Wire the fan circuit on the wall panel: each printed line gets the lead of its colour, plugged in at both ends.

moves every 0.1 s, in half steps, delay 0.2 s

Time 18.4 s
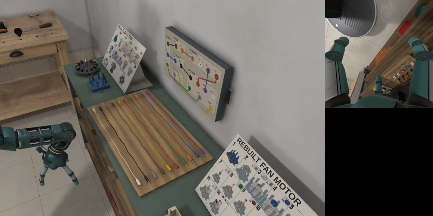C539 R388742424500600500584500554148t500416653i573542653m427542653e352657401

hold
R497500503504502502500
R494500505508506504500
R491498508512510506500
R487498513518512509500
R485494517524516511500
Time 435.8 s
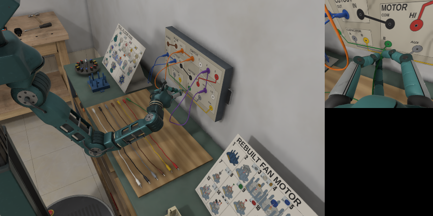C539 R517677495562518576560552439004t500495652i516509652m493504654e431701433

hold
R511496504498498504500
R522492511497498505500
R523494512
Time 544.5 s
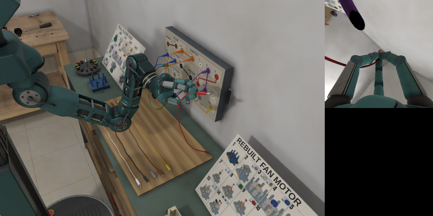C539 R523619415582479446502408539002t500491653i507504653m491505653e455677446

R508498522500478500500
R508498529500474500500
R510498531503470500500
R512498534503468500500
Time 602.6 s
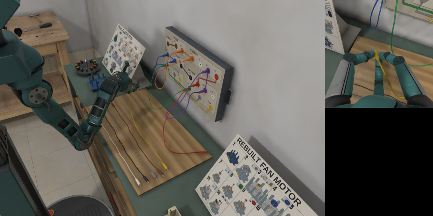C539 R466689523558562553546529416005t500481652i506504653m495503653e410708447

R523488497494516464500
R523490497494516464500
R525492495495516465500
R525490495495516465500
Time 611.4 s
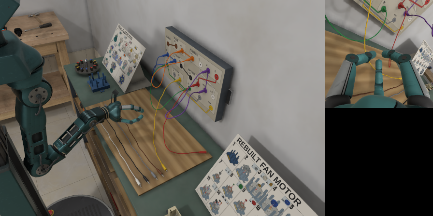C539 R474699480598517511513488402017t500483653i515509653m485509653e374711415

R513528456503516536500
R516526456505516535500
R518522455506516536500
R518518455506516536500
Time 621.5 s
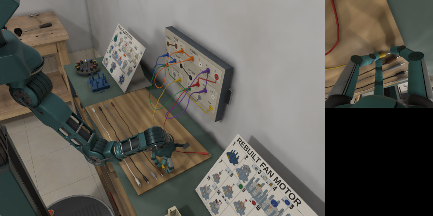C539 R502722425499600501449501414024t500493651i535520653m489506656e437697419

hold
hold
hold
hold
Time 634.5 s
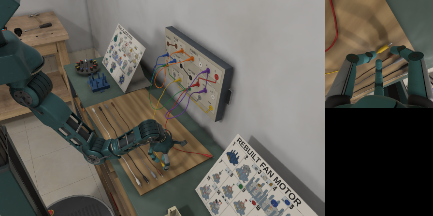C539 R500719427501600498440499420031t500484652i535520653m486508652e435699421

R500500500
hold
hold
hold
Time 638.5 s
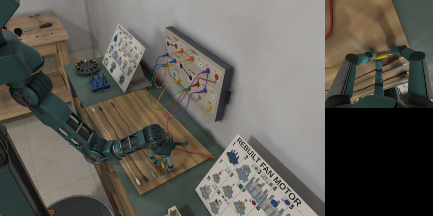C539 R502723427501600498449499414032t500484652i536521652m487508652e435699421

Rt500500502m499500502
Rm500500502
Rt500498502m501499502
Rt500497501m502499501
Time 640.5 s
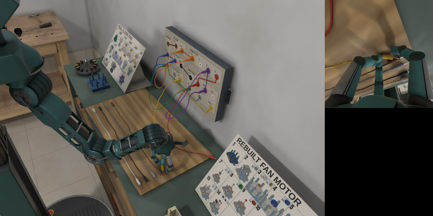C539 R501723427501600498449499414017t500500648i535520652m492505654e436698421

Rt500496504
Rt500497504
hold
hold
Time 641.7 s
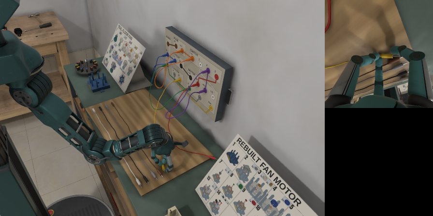C539 R501723427501600498449499414021t500493652i535520652m493504653e436698421

hold
Rm503498498
Rm505497498
Rt500498501
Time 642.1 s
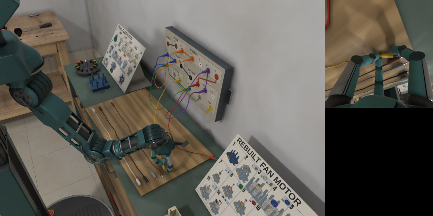C539 R501723427501600498449499414020t500493652i535520652m495503653e435698421

Rt500499501m506497498
hold
hold
hold
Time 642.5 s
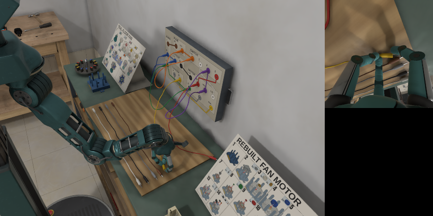C539 R501723427501600498449499414020t500492653i535520652m495503653e435698421

hold
R500504500
R500502500
hold
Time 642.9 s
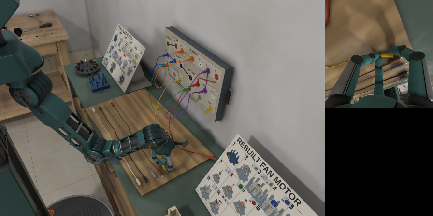C539 R502723427501600498449499414020t500491653i535520652m495503653e436698421

Rt500501499
hold
hold
hold
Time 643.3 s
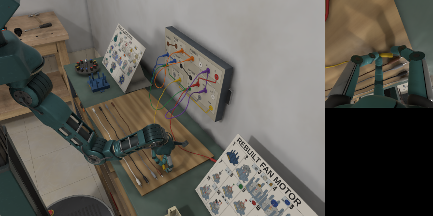C539 R501723427501600498449499414021t500491653i535520652m495503653e436698421

Rt500497499m500500498
Rt500494499m492505500
Rt500494500
Rm491505500
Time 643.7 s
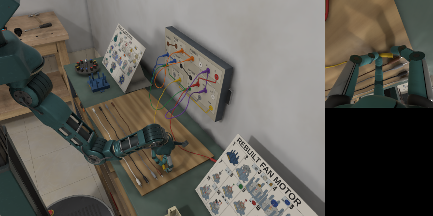C539 R501723427501600498449499414022t500489652i535520652m495503653e436698421

Rm491505500
Rt500497501m491505499
Rt500496502m497502501
Rt500496502m501499501
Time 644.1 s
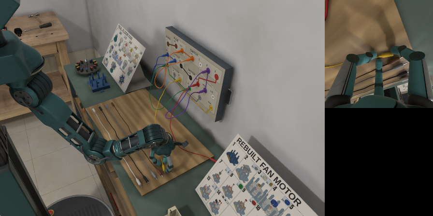C539 R501723427501600498449499414032t500485652i535520652m485509652e435698421

Rt500496502m504498501
hold
Rt500497501
Rt500498501
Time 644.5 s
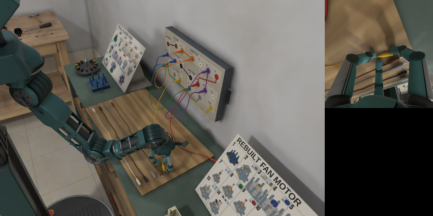C539 R501723426501600498449499414034t500483653i535520652m485509653e436698421

Rt500499500
Rt500500499
Rt500501499
R500494500t500502499
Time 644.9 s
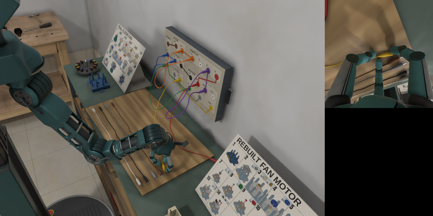C539 R502723427501600498449499414033t500483653i535520652m486508653e436698421

R500486500t500501500
R500480500
R500482500
R500488500
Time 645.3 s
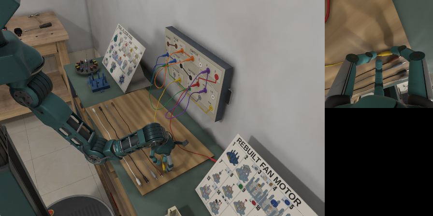C539 R501721427501600498449499414032t500484652i535520652m486508653e436698421

hold
hold
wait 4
R502498499501506502500
R503498497501514502500
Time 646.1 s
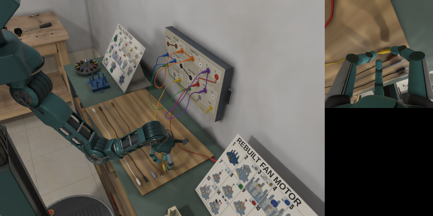C539 R501719427501600498449499414032t500484652i535520652m486508653e437697421

R503500495500522500500
R503500495499526498500
R503500495500528500500
R502500496500526500500
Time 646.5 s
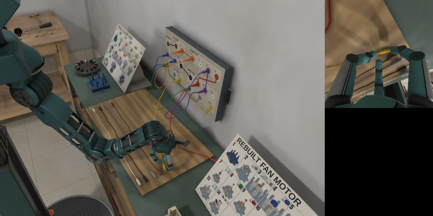C539 R502719426500600498439499420032t500484652i535520652m486508653e437697421

R502500496500522500500
R502500496500516500500
hold
hold
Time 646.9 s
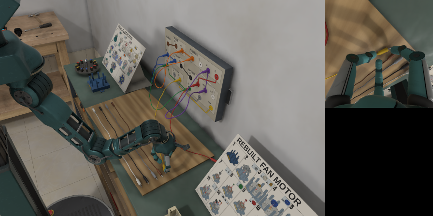C539 R503719425500600498426499432032t500484652i535520652m486508653e436698421

hold
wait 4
R500504503499500498500
R500510503
R498514501
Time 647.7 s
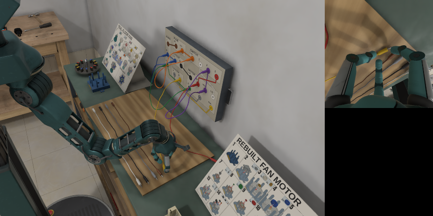C539 R503719425500600498425499434032t500484652i535520652m486508653e436698421

R500516500
R500514500
R500512500
Ri500500501
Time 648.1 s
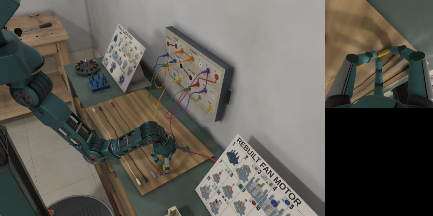C539 R503722425501600498425499434032t500484652i535520652m486508653e434699422

R498504501i499500501
Ri498499501
Ri497498501
hold
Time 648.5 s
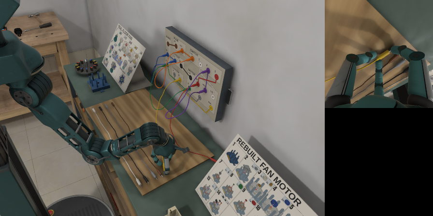C539 R503723425501600498425499434032t500484652i536521653m486508653e433700422

Ri496498500
Rt500507500i499500499m507496500
Ri498499498
Rt500506500i498499498
Rt500503500i497499498m506497499
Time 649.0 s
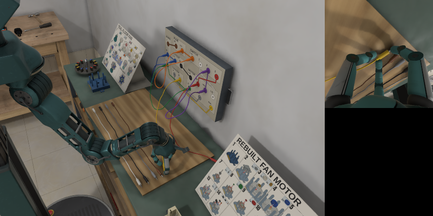C539 R503723425501600497425499434030t500486652i535520653m487507653e433700422

Rt500505499m507496497
Rt500506498m508495496
Rt500508497i498499501m509495495
Rt500503498i498499502m505497497
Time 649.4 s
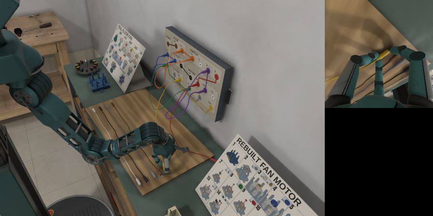C539 R502723425501600498425499434023t500490653i535520651m492505654e433700422

Rt500500499i498499503m500500499
Rt500499500i499499503m499501500
hold
hold
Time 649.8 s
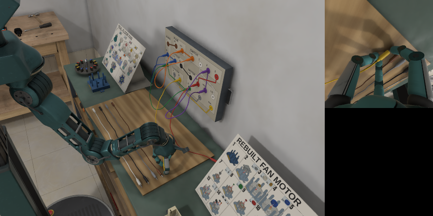C539 R503723425501600498425499434020t500492652i535520653m494503652e433700422

Ri500500499
R501504502497500500500i500500497
R501502502485500497500i503502496
R500498503475500495500i504502496
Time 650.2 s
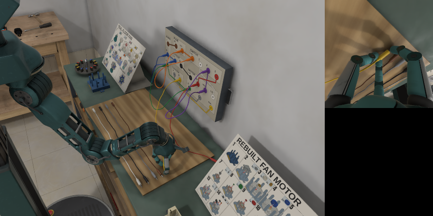C539 R502723425501600497425499434022t500491653i535520654m493504652e433700422

R498498501481500495500i502501499
R500498500i499500501
Ri498499502
hold
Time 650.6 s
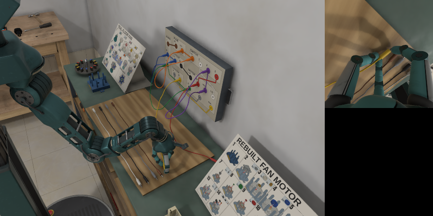C539 R503723425503599485425492434024t500491653i538522650m493504652e432701425

hold
hold
R500498503485500497500t500504499i498499500m502499500
R500498503469500494500i496498500m503498500
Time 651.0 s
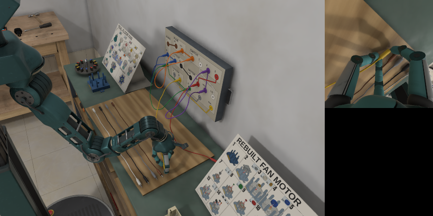C539 R503723425503599485425492434022t500491653i536521652m493504652e432701425

R498496504464500491500t500504500
R498496504464500491500i496498500
R498498504465500492500i496498500
R500498503464500493500
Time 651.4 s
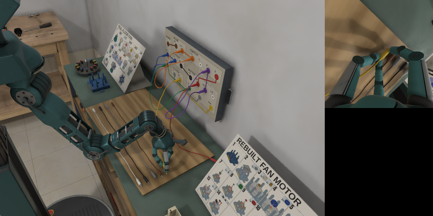C539 R503722425507595468425484436017t500494652i533519652m494503653e431702430

R500498503462500492500i497498500
R500498503464500491500i497498500
R498500501464500491500i497498500
R498500501464500491500i497498500
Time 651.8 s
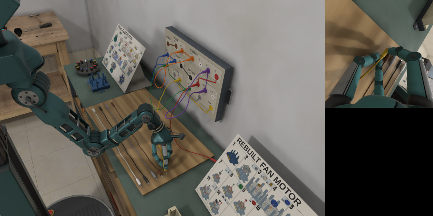C539 R503721425511583445423472442015t500494653i529517652m494504653e428703435

R500500503465500492500i497498500
R501500502467500494500i497498500
R500502500478500495500i497498500
Ri497498500
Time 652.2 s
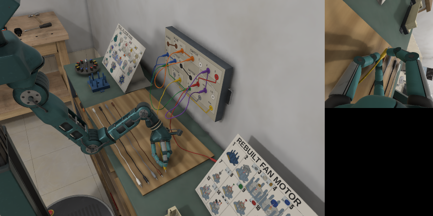C539 R503721424515565425422462451012t500494653i526515652m494504653e423704440

Ri497498501
Ri497498500
Ri496498500
Ri496497500
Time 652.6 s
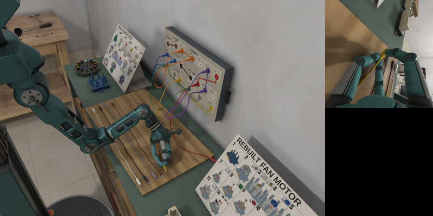C539 R503721424516557419421459455009t500494653i522513652m494504653e422705441

Ri496498500
R500498500t500503498i499499499m503498498
R497490500t500507496i494497497m508495495
R495482497t500511494i489494494m513492491
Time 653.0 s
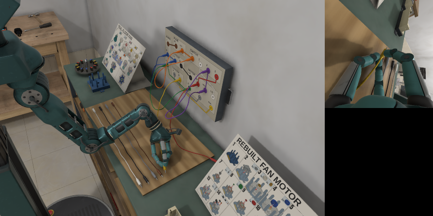C539 R503721424516557419421459455007t500494653i519511653m494504653e422705441

R492474496t500512493i487492493m516491489
R491470495
R495478497
Ri496498498m516491490
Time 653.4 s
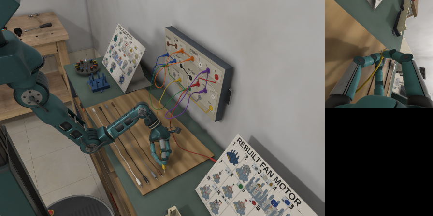C539 R502717424516557419421459455001t500497652i515508650m494503653e422705441

Rt500511494
R500500500
hold
hold
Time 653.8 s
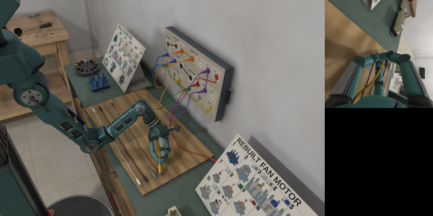C539 R501715423516557419421459455000t500496652i509505648m493504654e423705441

hold
hold
hold
R503500503498494504500
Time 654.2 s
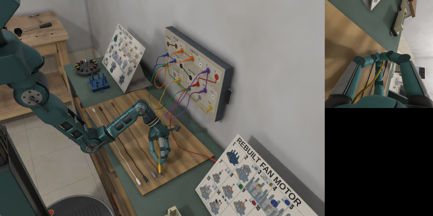C539 R501714423516557419421459455000t500496652i509505648m493504654e423705441

R507502505496486508500
R509502508494480512500
R509504508496478514500
R512502508496478514500
